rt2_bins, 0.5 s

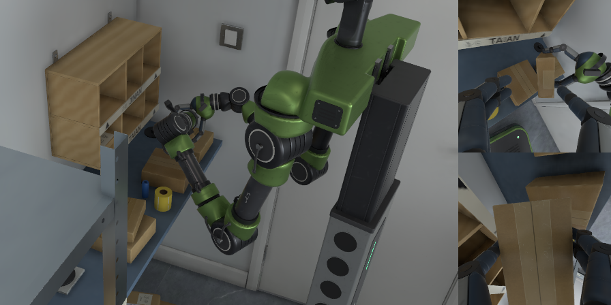R 596 -185 181, 41 59 -69, -83 -7 -55, 93, tips 0 -54 145, 12 56 146, -12 56 147. L 534 -67 270, 51 -53 -68, -39 -85 36, 73, tips 0 45 145, 12 -45 147, -12 -45 147. Base. Camera -300 1294 1320, 35 -74 -57, -86 -49 11

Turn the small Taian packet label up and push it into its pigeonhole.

0 128 128 128 128 128 128 95 128 128 128 128 128 128 128 128 128 129 114 123 103 142 133 107 128 128 128 128 128 128 128 128 128 128 128 128
